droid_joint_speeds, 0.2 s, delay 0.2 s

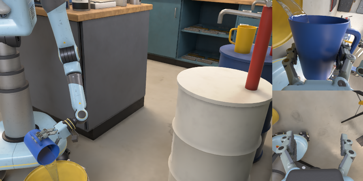R joints 28 29 97 31 -115 4, 485 -406 677, 0 0 -100, 0 -100 0, 104. L joints 1 11 49 -73 61 -41, 338 171 392, 49 -79 -36, 24 -27 93, 92. Torso joints 267. Camera 1313 406 1106, -89 18 -42, 18 98 3

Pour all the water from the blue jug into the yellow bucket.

[0.00, 0.00, 0.00, 0.00, 0.00, 0.00, 0.00, 0.06, 0.02, -0.03, -0.09, 0.06, 0.36, 0.21, 0.000]
